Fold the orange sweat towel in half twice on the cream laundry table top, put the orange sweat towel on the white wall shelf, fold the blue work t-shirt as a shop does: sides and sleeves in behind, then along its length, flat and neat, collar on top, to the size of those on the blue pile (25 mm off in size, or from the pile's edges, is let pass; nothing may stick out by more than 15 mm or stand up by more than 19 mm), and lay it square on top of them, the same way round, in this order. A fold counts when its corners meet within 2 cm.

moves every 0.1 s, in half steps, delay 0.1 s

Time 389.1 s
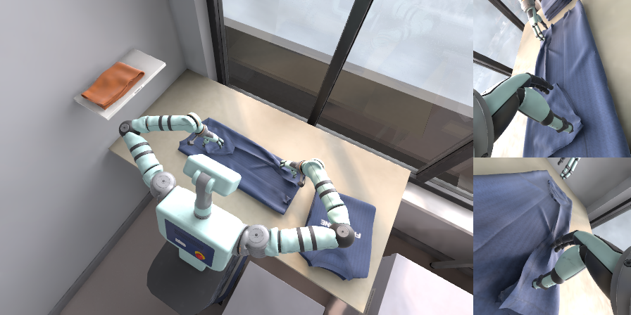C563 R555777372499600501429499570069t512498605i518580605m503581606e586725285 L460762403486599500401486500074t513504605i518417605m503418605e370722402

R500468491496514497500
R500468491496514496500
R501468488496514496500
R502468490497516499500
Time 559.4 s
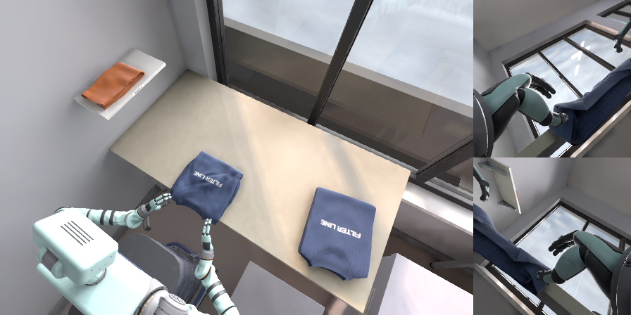C563 R457783309512534593504406534046t513511604i518569605m504569605e490761204 L406782339582534547471594483045t512489605i518432605m503432605e294764316

L500498500
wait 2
R498498501t500499500 L500498500
R500498509 L504498503
R502498517t500498500i500501500m500501500 L507496505
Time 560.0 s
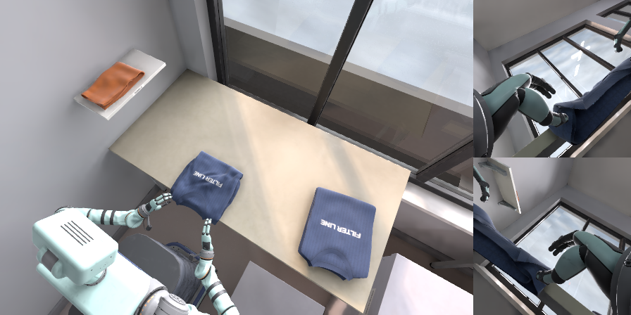C563 R457783309512534593504406534046t513510604i518569605m504569605e490761204 L407782340582534547471594483045t512489605i518432605m503432605e294764316

R503498519 L507496505
R502498517 L507496505
R501498515 L507496505
R501498515m500501500 L507498505
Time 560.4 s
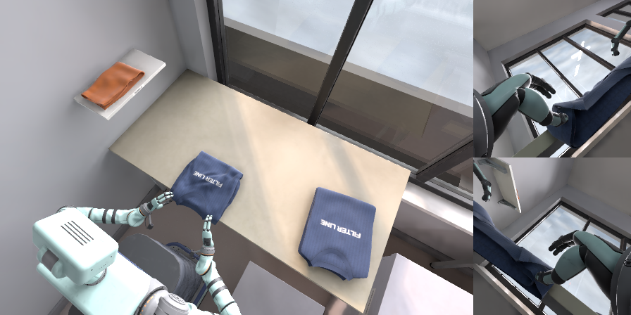C563 R458783313512534593504406534048t513509604i518570605m504570605e490763207 L409782341582534547471594483045t512489605i518432605m503432605e296765317

R500498513 L506498504
R501498511 L506496504
R502496508 L506494504
R501496506 L504494504
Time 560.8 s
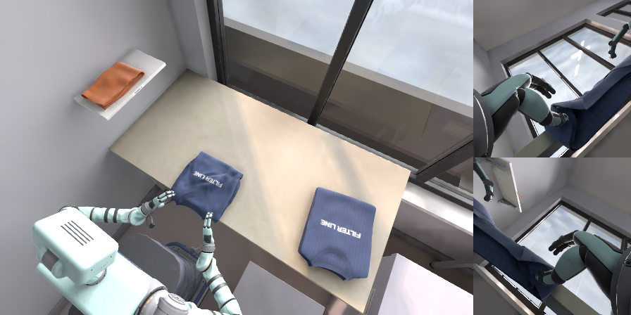C563 R458783317512534593504406534049t513509604i518570605m504570605e490764210 L410782343582534547471594483045t512489605i518432605m503432605e297766317

L504496503
R500496500 L504496503
R500494500 L504496503
R500492500 L503494501
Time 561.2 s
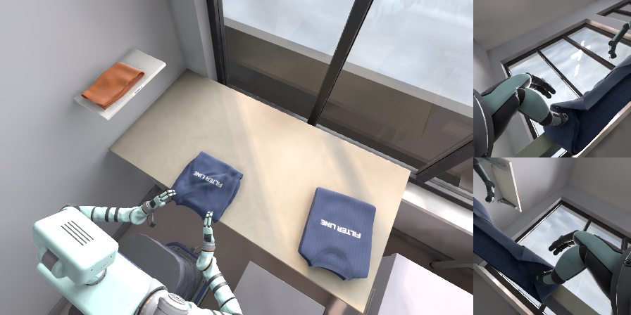C563 R458783317512534593504406534049t513509604i518570605m504570605e490764211 L411781344582534547471594483045t512490605i518432605m503432605e298766318

R499490498 L501494502
R499488498 L501492502i500501500m500501500
R499488498 L501492502
R497488499t500501500 L501492502t500499500
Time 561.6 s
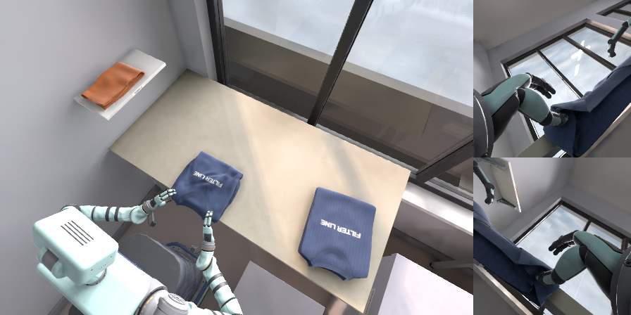C563 R459781317512534593504406534049t513509604i518570605m504570605e490763210 L412780344582534547471594483045t512490605i518432605m503432605e299766318

R498488501i500499500m500499500 L501492502
R500488500t500502500i500498500m500498500 L500492500
R502488499t500505500m500499500 L500492500t500495500i500503500m500502500
R502490499t500502500i500498500m500498500 L500492500t500498500i500502500
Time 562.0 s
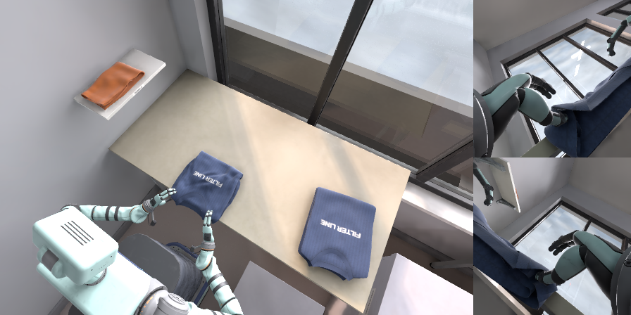C563 R459779318512534593504406534047t513510604i518569605m504569605e491763210 L412779345582534547471594483044t513489605i518432605m504432605e299766319

R501490502t500503500i500498500m500499500 L500494500t500495500i500503500m500502500
R501490502t500507500i500495500m500497500 L500494500t500499500m500502500
R501492502t500502500i500497500m500496500 Lt500496500i500503500
Rt500505500i500496500m500498500 Lt500500499i500501500
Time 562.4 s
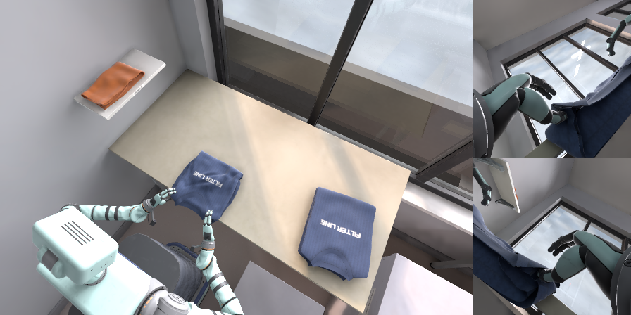C563 R459778318512534593504406534038t513515604i518565606m504567605e491763210 L412778345582534547471594483037t513485605i518436605m504435605e299766319

R500496500t500499500i500500499m500498500 L501496497t500501500m500501500
Ri500501500 Lt500501500
hold
hold
hold
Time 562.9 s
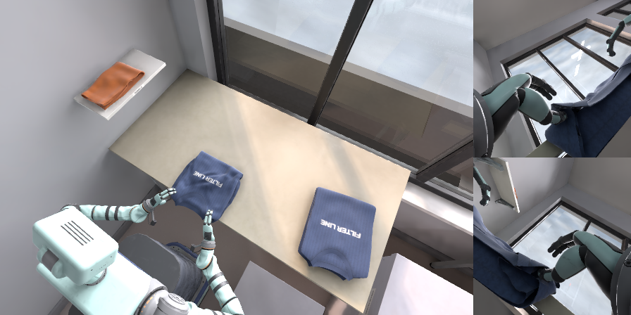C563 R459777319512534593504406534037t513515604i518565605m504564605e491762210 L413778345582534547471594483036t513485604i518437605m504436605e299766319

hold
Ri500499500 Lm500501500
R498494496500498500500 L496492497t500499500
R499492494t500502500i500498500m500498500 L496488496501500502500
R499490494t500504500i500497500m500499500 L496488496t500495500i500503500m500501500
R498490496t500502500m500499500 L496490496t500498500i500502500m500502500
R499490498t500502500i500498500 L496490497t500497500i500502500
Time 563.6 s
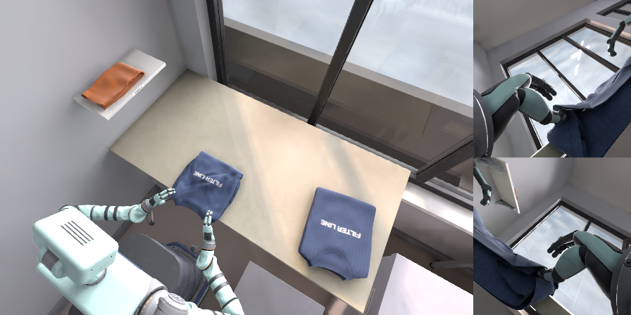C563 R459776318511535593504406534034t513516604i518563605m504563605e492762210 L412777345581535547470594483034t513484604i518437605m504437605e298766319

R499490498t500507499i500495499m500497500 L496490497t500492498i500505499m500504499
R499490498t500499500i500499500m500499500 L498490496t500498500i500501500m500501500
R499492498t500504500i500496500m500499500 L499490498t500495499i500504499m500502499
R499492498t500500501i500499500m500498500 L499492498t500502500i500499500m500500501
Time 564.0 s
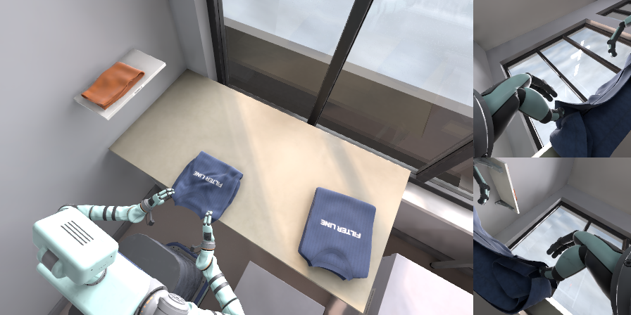C563 R459775318511534593504406534028t513519604i518559605m504561605e493761209 L411775344581535547470594483025t513478604i518441605m504440605e297765318

R500492500t500501500m500499500 L500492500t500496500i500503500m500502500
R504494503t500506499i500496499m500497500 Lt500501501i500500501
R504494503t500503500i500498500m500496500 L500494500t500500501
Rt500499500i500501500m500498500 Lt500493498i500504499m500503499
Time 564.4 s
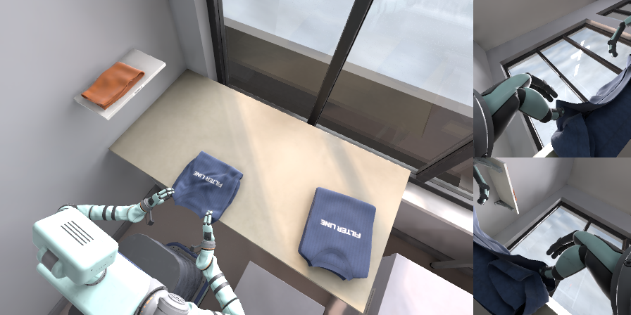C563 R460774318511534593504406534024t513521604i518557605m504560605e493761210 L412774344581535547470594483022t513477604i518443605m504442605e297765319

Rt500505499i500498500m500499500 Lt500499500i500502500m499500500
Rt499500500i500500501m500499500 Lt500494499i500505499m500502500
Rt500503500i500498500 Lt500503501i500500501m500501501
Rt501508498i500494498m500496499 Lt500498500i500502500m500501500
